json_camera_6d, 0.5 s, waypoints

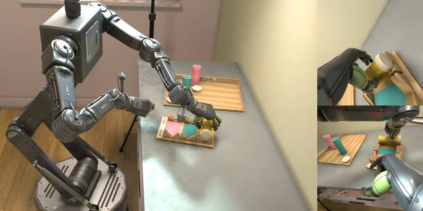R -68 6 1747, 5 19 98, 99 12 -7, 43, tips 15 7 124, 15 86 125, 6 44 74, -10 40 66, -22 39 60. L 213 93 1715, 17 64 75, -98 0 22, 54, tips 15 -12 125, 24 -81 125, 7 -81 125, -10 -40 65, -22 -40 58. Base. Camera 1081, 5 -83 -56
{"right": {"position": [-0.068, 0.006, 1.747], "rotation": [0.127, -0.975, 0.180, 0.991, 0.116, -0.069], "gripper": 0.043, "thumb": [0.015, 0.007, 0.124], "index": [0.015, 0.086, 0.125], "middle": [0.006, 0.044, 0.074], "ring": [-0.010, 0.040, 0.066], "little": [-0.022, 0.039, 0.060]}, "left": {"position": [0.213, 0.093, 1.715], "rotation": [-0.143, 0.770, -0.622, -0.975, -0.002, 0.222], "gripper": 0.054, "thumb": [0.015, -0.012, 0.125], "index": [0.024, -0.081, 0.125], "middle": [0.007, -0.081, 0.125], "ring": [-0.010, -0.040, 0.065], "little": [-0.022, -0.040, 0.058]}, "base": [0.000, 0.000, 0.000]}

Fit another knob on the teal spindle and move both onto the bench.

{"right": {"position": [-0.068, 0.006, 1.747], "rotation": [0.124, -0.978, 0.169, 0.991, 0.114, -0.068], "gripper": 0.043, "thumb": [0.015, 0.006, 0.124], "index": [0.015, 0.087, 0.125], "middle": [0.006, 0.044, 0.074], "ring": [-0.010, 0.040, 0.065], "little": [-0.021, 0.039, 0.059]}, "left": {"position": [0.210, 0.058, 1.704], "rotation": [-0.143, 0.770, -0.622, -0.975, -0.002, 0.222], "gripper": 0.054, "thumb": [0.015, -0.013, 0.125], "index": [0.024, -0.082, 0.125], "middle": [0.007, -0.082, 0.125], "ring": [-0.010, -0.040, 0.066], "little": [-0.021, -0.039, 0.060]}, "base": [0.000, 0.000, 0.000]}
